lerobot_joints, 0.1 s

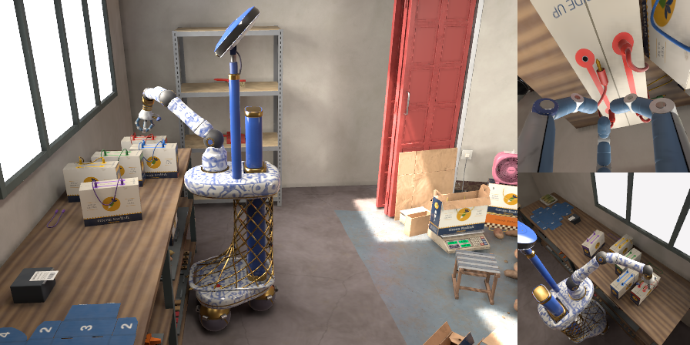R joints 19 48 -52 67 48 71 -108, 513 -419 229, 24 -8 -97, 76 64 14, 20, tips 0 -18 133, 16 9 133, -15 9 132. Torso joints 572. Base. Camera -34 2440 1039, -6 -93 -36, -100 7 -1
{"j1.pos": 18.8, "j2.pos": 48.4, "j3.pos": -51.7, "j4.pos": 67.4, "j5.pos": 47.9, "j6.pos": 70.8, "j7.pos": -108.3, "grip.pos": 14, "thumb_x.pos": 0.0, "thumb_y.pos": -18.2, "thumb_z.pos": 133.1, "index_x.pos": 15.8, "index_y.pos": 9.0, "index_z.pos": 132.8, "middle_x.pos": -15.2, "middle_y.pos": 9.2, "middle_z.pos": 132.4, "t1.pos": 572.4, "forward.pos": 0.0, "left.pos": 0.0, "turn_left.pos": 0.0}

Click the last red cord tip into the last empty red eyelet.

{"j1.pos": 18.3, "j2.pos": 48.9, "j3.pos": -50.5, "j4.pos": 70.6, "j5.pos": 48.4, "j6.pos": 67.4, "j7.pos": -109.6, "grip.pos": 14, "thumb_x.pos": 0.0, "thumb_y.pos": -18.1, "thumb_z.pos": 133.0, "index_x.pos": 15.9, "index_y.pos": 9.8, "index_z.pos": 132.4, "middle_x.pos": -15.1, "middle_y.pos": 9.2, "middle_z.pos": 132.4, "t1.pos": 572.4, "forward.pos": 0.0, "left.pos": 0.0, "turn_left.pos": 0.0}
